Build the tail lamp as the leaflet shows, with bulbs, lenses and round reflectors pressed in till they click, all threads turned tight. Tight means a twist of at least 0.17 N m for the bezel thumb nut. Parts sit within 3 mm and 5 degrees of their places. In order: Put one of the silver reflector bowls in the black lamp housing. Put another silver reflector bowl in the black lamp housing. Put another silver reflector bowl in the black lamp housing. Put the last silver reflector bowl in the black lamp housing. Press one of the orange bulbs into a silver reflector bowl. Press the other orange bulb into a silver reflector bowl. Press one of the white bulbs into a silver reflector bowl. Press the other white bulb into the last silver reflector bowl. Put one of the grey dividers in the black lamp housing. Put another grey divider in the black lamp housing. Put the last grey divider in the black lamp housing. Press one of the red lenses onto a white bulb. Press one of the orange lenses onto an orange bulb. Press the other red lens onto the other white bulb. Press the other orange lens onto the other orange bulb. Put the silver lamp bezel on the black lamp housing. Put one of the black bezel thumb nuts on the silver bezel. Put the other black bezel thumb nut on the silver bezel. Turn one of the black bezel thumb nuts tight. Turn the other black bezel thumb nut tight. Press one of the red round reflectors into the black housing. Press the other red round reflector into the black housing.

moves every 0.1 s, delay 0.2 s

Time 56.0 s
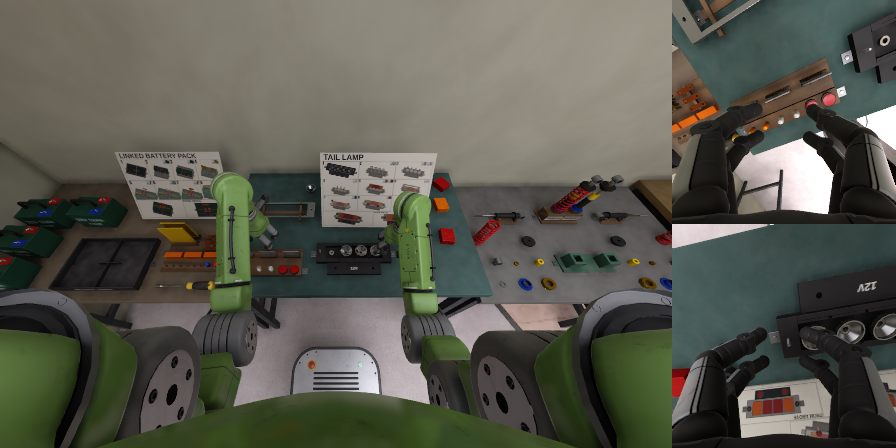C557 R549682345501600503401500514036t519474646i518526646m482526646r482474646e549638268 L439662344499600508590505456048t518532646i518468646m482468646r482532646e448620265 E500557

R562490471503520499500 L505503508
R562490472503520498500
R563490472502520497500
R562490471502520497500
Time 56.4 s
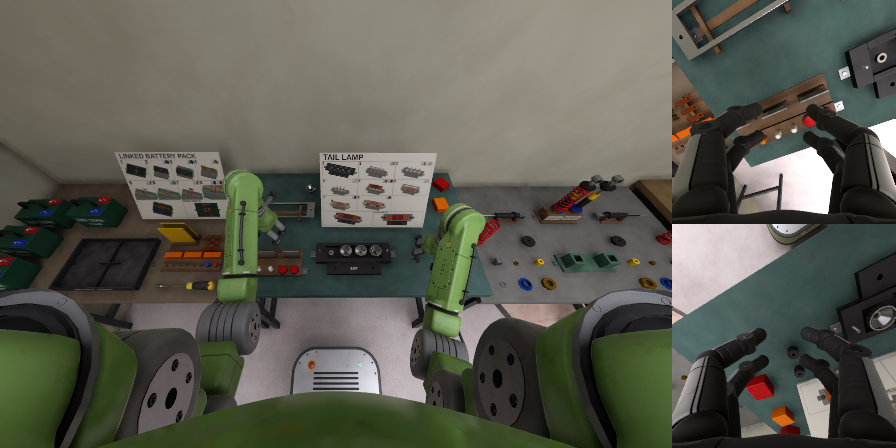C557 R579677332502600509411498546038t518473647i518527647m482526647r482473647e552639258 L443665351499600509590505456048t518532646i518468646m482468646r482532646e448620270 E500557

R558491473502519497500
R551492477502516498500
R541494482501513498500m500501500
R531496486501509498500
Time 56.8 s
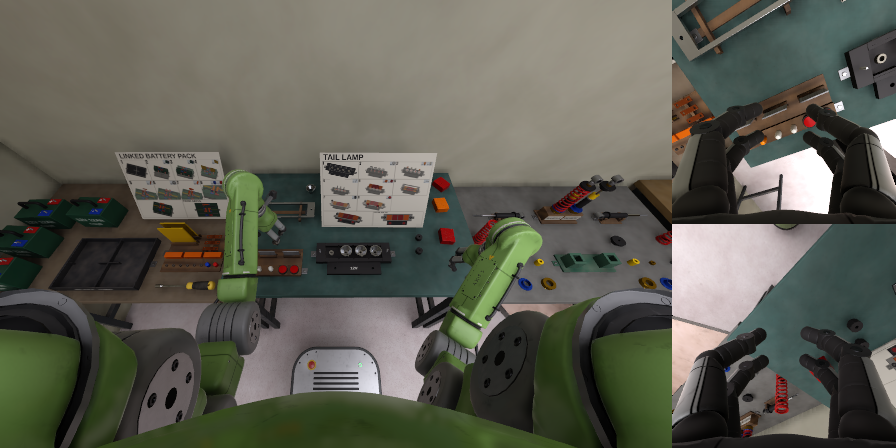C557 R605673320508599511428498569038t518473647i518527647m482526647r482473647e556639256 L443665351499600509590505456048t518532646i518468646m482468646r482532646e448621270 E500557

R520499490500506498500
R510501494
R503501497500501499500
hold
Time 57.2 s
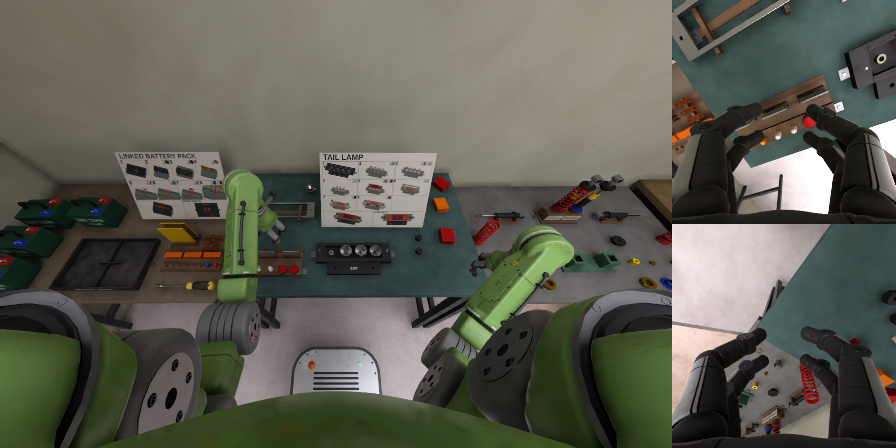C557 R617672315511599511437498577038t518473647i518527647m482527647r482473647e559638257 L443665351499600509590505456048t518532646i518468646m482468646r482532646e448621270 E500557

R500500499
hold
hold
B502500500
B509500500
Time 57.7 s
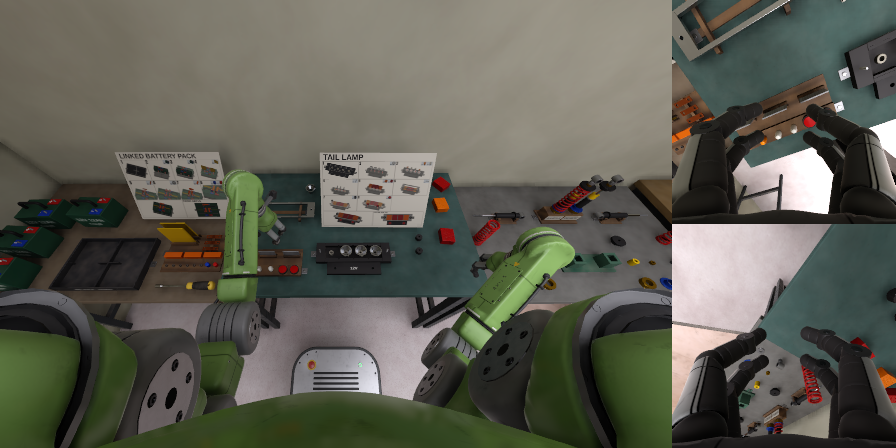C557 R617672315511599511437499578038t518473647i518527647m482527647r482473647e560638257 L443665351499600509590505456048t518532646i518468646m482468646r482532646e448621270 E500557

B519501500
B529501501
B537501501
L499503505 B544501500
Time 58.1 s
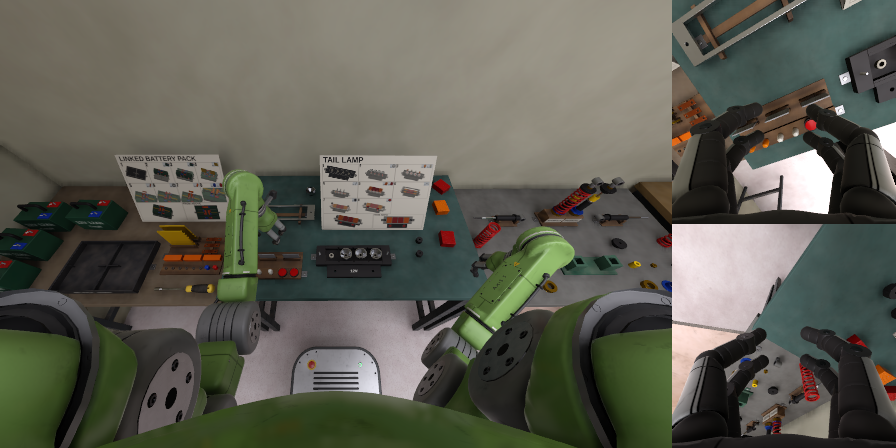C556 R617672316511599512437498578038t518473647i518527647m482527647r482473647e559639259 L443664352499600510590505456048t518532646i518468646m482468646r482532646e448621271 E500557

B549502500
B552502501
B553502501
B552501501
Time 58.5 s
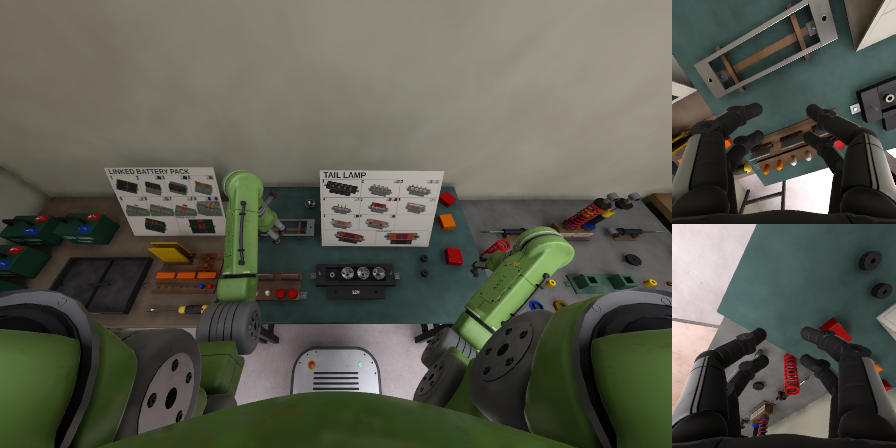C557 R617672315511599511437499578038t518473647i518527647m482527647r482473647e560638254 L443665351499600509590505456048t518532646i518468646m482468646r482532646e448621267 E500557

B549501500
B544501500
B538502500
B530501501
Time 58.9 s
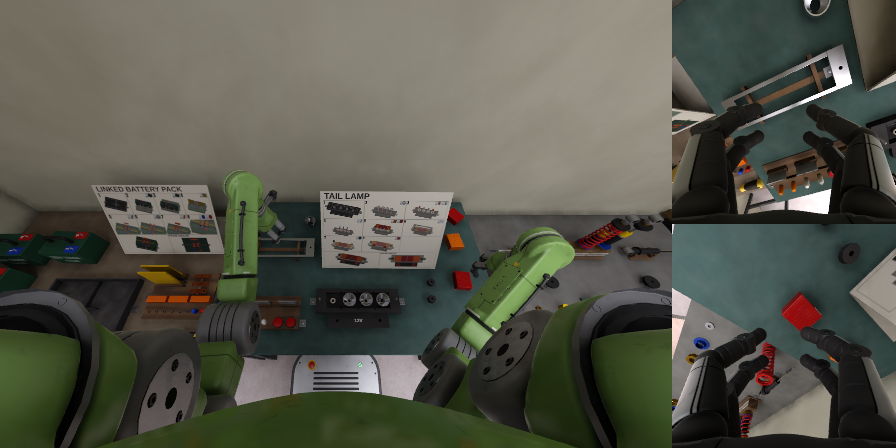C557 R617672315511599511437499578038t518473647i518527647m482527647r482473647e560638254 L443665350499600509590505456048t518532646i518468646m482468646r482532646e448621267 E500557

B521501501
B511500500
hold
hold
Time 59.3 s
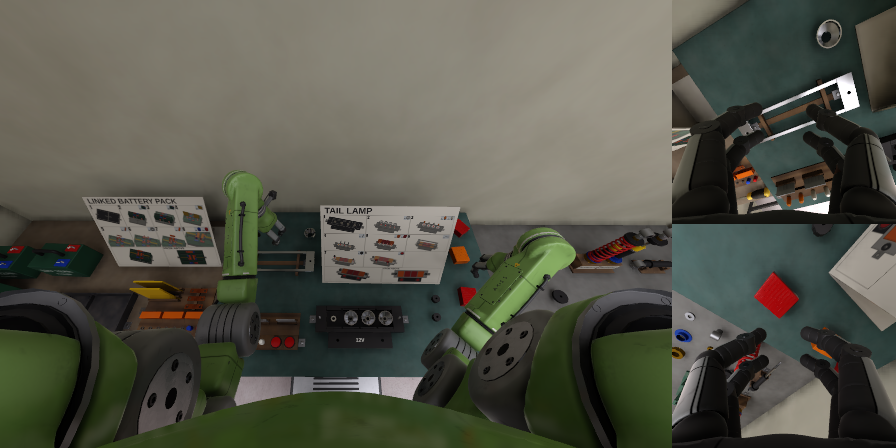C557 R617672314511599511437499578038t518473647i518527647m482527647r482473647e559638254 L443665349499600509590504456048t518532646i518468646m482468646r482532646e448620267 E500557

hold
hold
hold
hold
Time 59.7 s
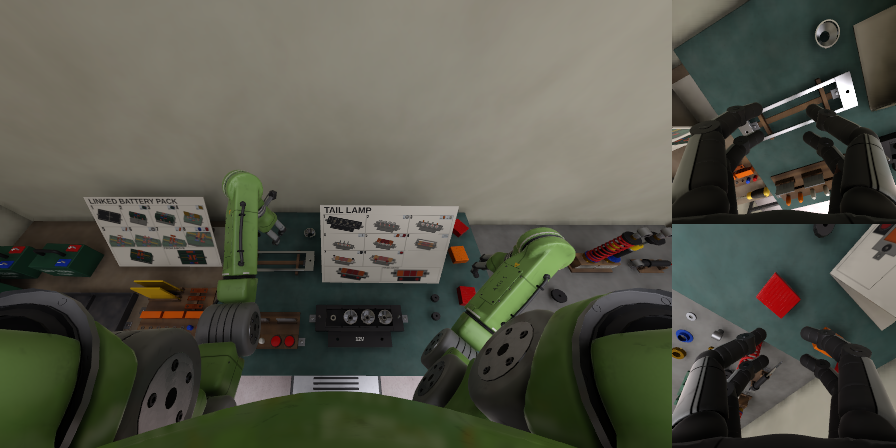C556 R617672315511599511437498578038t518473647i518527647m482527647r482473647e559639258 L443665351499600509590505456048t518532646i518468646m482468646r482532646e448621271 E500557

hold
hold
hold
hold
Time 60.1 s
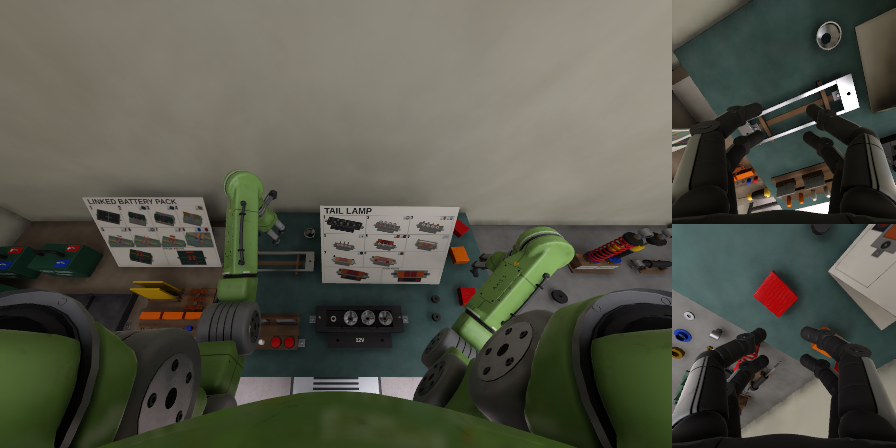C557 R617672315511599511437499578038t518473647i518527647m482527647r482473647e560638257 L443665351499600509590505456048t518532646i518468646m482468646r482532646e448621270 E500557

L502502504
L506507511
L511512519499501500500
L517517525498501500500
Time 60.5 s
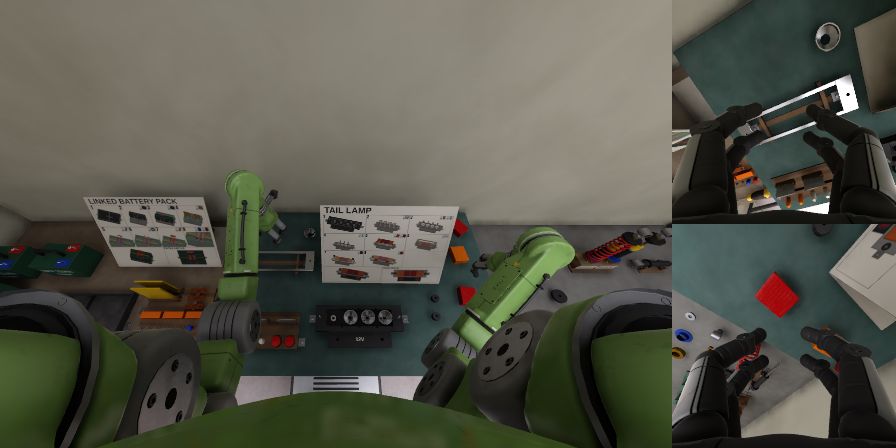C557 R617672315511599511437498578038t518473647i518527647m482527647r482473647e559638258 L443665352499600509590505456048t518532646i518468646m482468646r482532646e448621271 E500557

L525522528496501499500
L532526528496501499500
L536523523497502500500
L537518515498503500500
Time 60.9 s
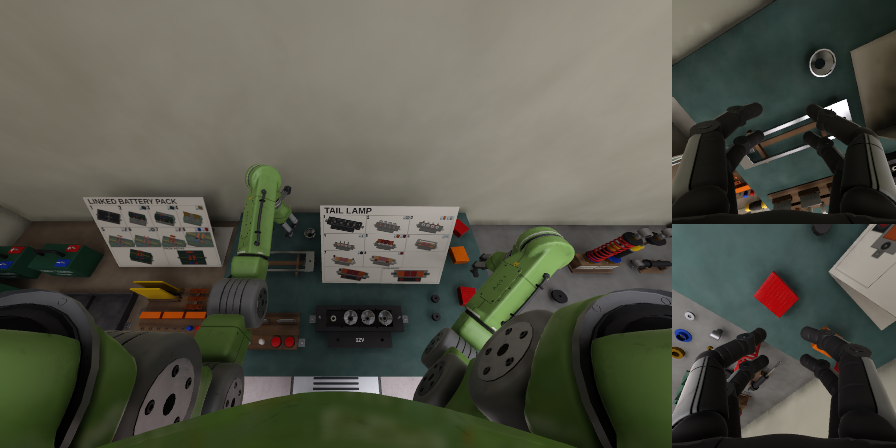C557 R617672315511599511437499578038t518473647i518527647m482527647r482473647e560638257 L453675363500600504589502455048t518532646i518468646m482468646r482532646e450620282 E500557

L532516508499503500500
L523516504500503500500
L512514501
L504510500500501499500
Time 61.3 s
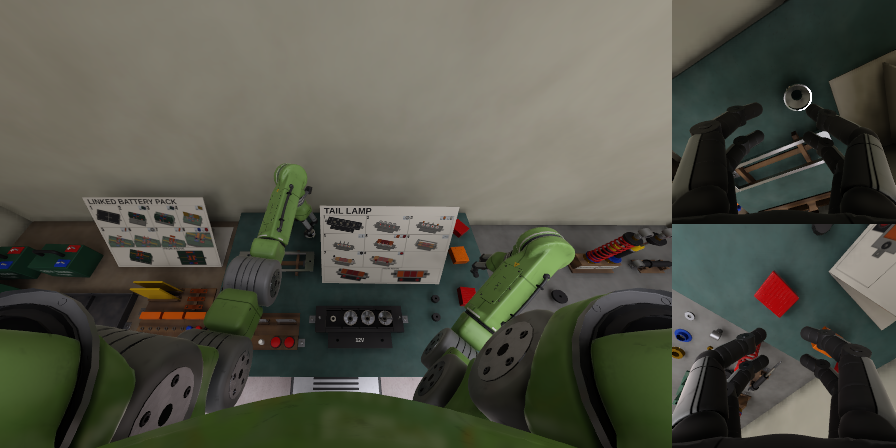C557 R617672315511599511437499578038t518473647i518527647m482527647r482473647e559638257 L467683369499600499587500451048t518532646i518468646m482468646r482532646e456617293 E500557

L500505500
hold
hold
hold
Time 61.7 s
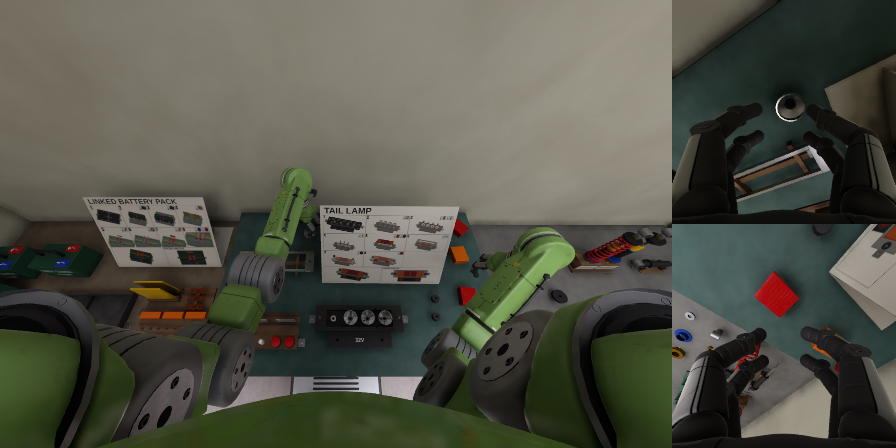C557 R617672315511599511437499578038t518473647i518527647m482527647r482473647e559638257 L470687370500600499587500450048t518532646i518468646m482468646r482532646e457618295 E500557

hold
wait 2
L502505499
L505512499
L506517499500500499500
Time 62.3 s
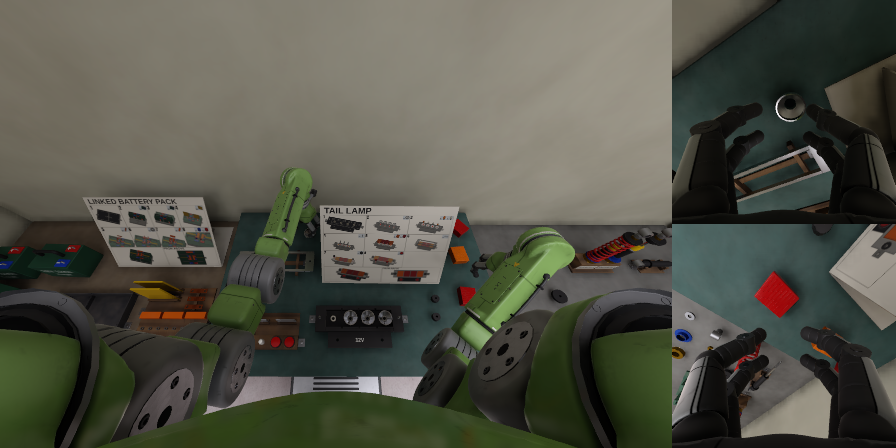C557 R617672315511599511437499578038t518473647i518527647m482527647r482473647e559638257 L470687370500600500587500450048t518532646i518468646m482468646r482532646e457618294 E500557

L505519499501500498500
L503515498
L501508499
hold
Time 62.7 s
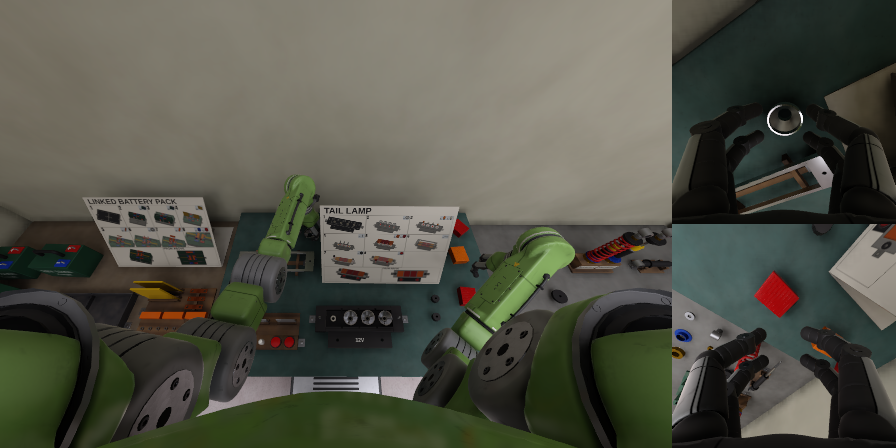C557 R617672315511599511437499578038t518473647i518527647m482527647r482473647e559638257 L472695370501600499587499450048t518532646i518468646m482468646r482532646e458619295 E500557

L499500499
hold
hold
hold
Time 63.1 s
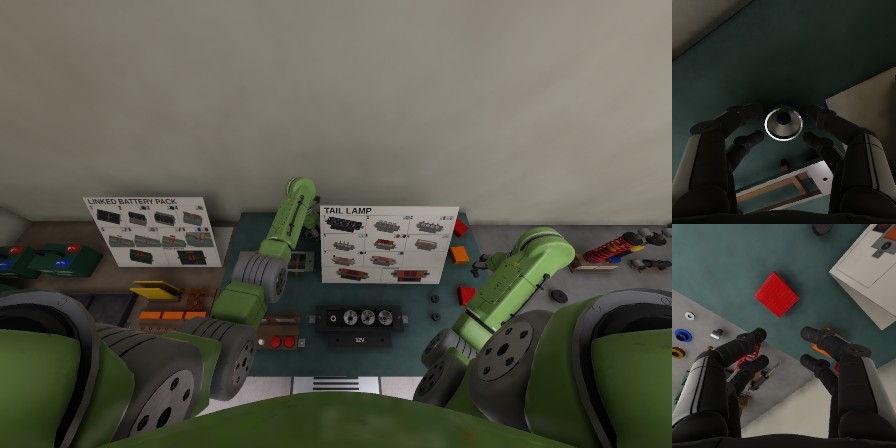C557 R617672315511599511437499578038t518473647i518527647m482527647r482473647e559638257 L473697370502600500587499450048t518532646i518468646m482468646r482532646e458620295 E500557

Lt500495500i500505500m500505500r500495500
Lt500489500i500511500m500511500r500489500
Lt500488500i500512500m500512500r500488500
Lt500488500i500512500m500512500r500488500
Lt500498499i500503499m500503499r500497499
Lt500495498i500507497m500508497r500493497
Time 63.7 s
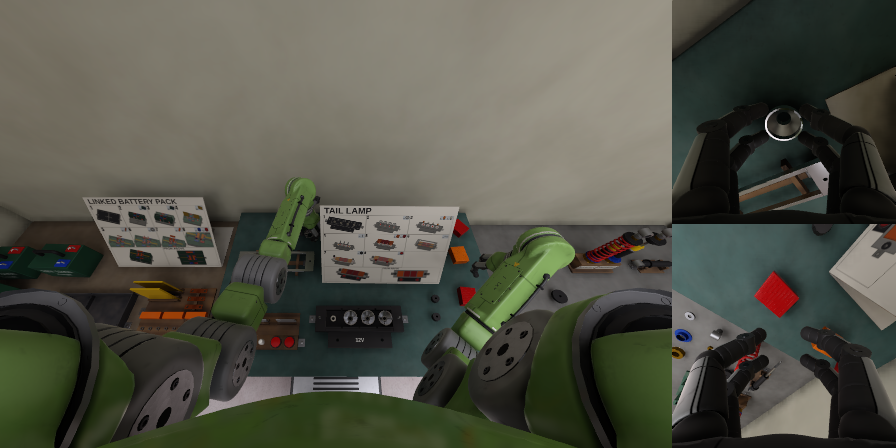C557 R617672315511599511437499578038t518473647i518527647m482527647r482473647e559638257 L472697370502600500587499450034t518525646i518474646m482474646r482526646e458620295 E500557

Lt500491496i500514495m500514495r500487495
Lt500490496i500515495m500515495r500485495
hold
hold
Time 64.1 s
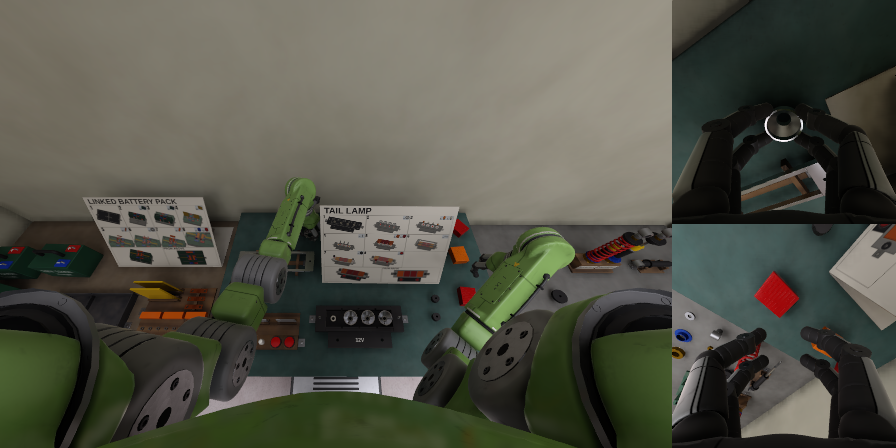C557 R617672315511599511437499578038t518473647i518527647m482527647r482473647e559638257 L472697370502600500587499450023t519519646i518480646m482480646r482520646e458620295 E500557

L499494499
L499487498500499500500
L497478494500494500500
L492472486500488500500e495502485
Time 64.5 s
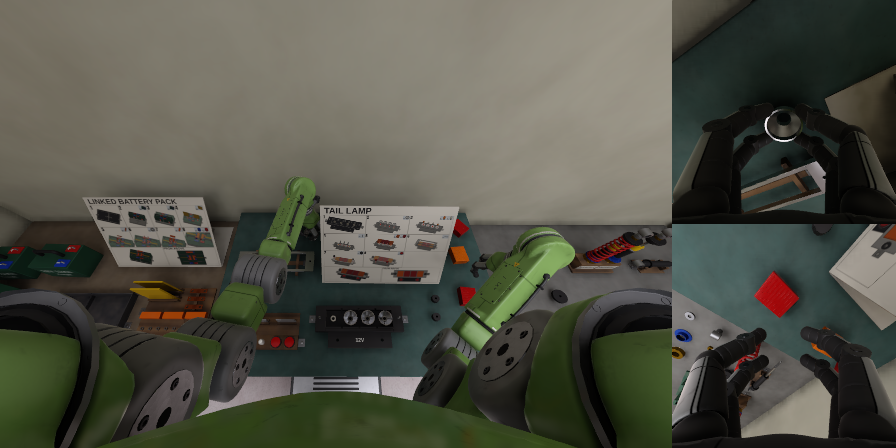C557 R617672315511599511437499578038t518473647i518527647m482527647r482473647e559638257 L472695370502600500587499450022t519519646i518481646m482480646r482519646e458620295 E500557

L483475470500482500500
L475481456499477500500
L473487452499477500500
L475491457499479500500
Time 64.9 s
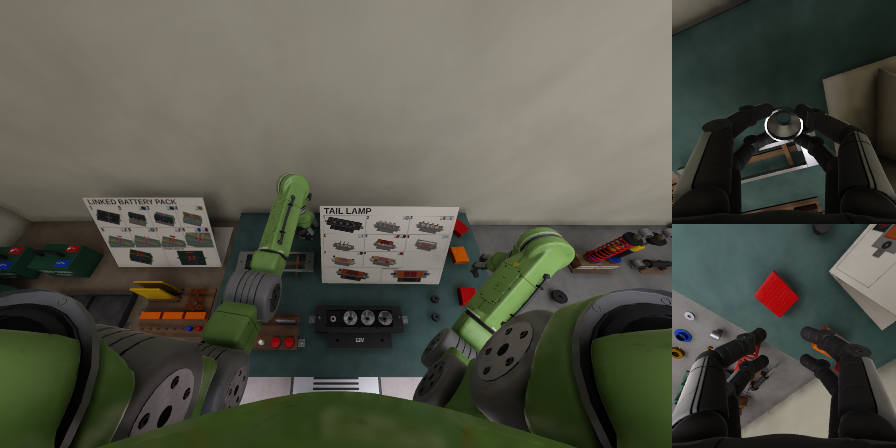C557 R617673315511599511437499578038t518473647i518527647m482527647r482473647e559638257 L469686363501600501594499465022t519519646i518481646m482480646r482519646e456621286 E500557

L481496466499484500500
L486499476499489500500
L492501486499493500500
L496502493
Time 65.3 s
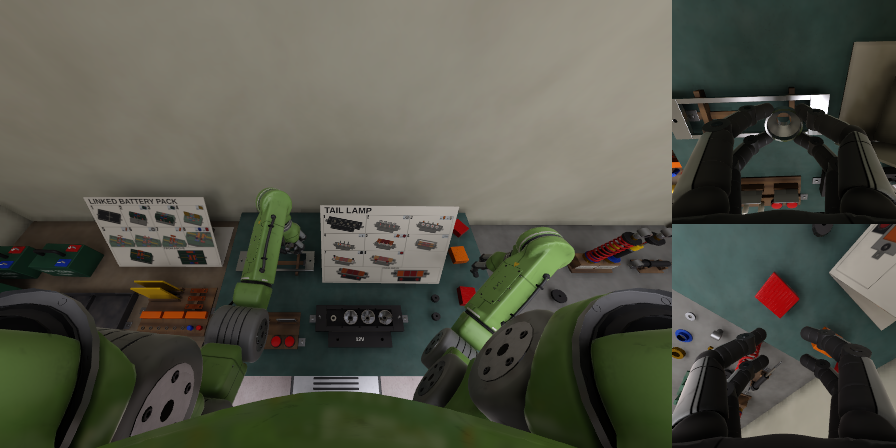C557 R617672315511599511437499578038t518473647i518527647m482527647r482473647e560638258 L459681347502600502600498495022t519519646i518481646m482480646r482519646e452623269 E500557

hold
hold
hold
B498498500
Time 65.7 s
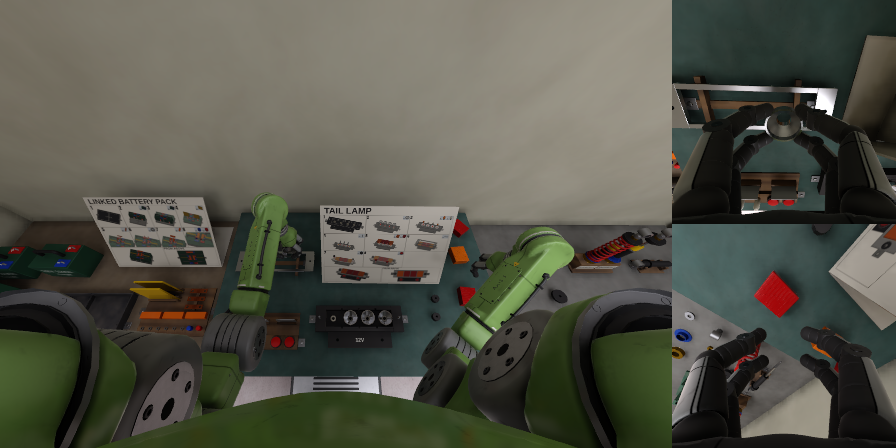C557 R617673315511599511437499578038t518473647i518527647m482527647r482473647e559638257 L457682342502600501600498501022t519519646i518481646m482480646r482519646e451623265 E500557

B491493500
B481486500
B470478500
B462472499
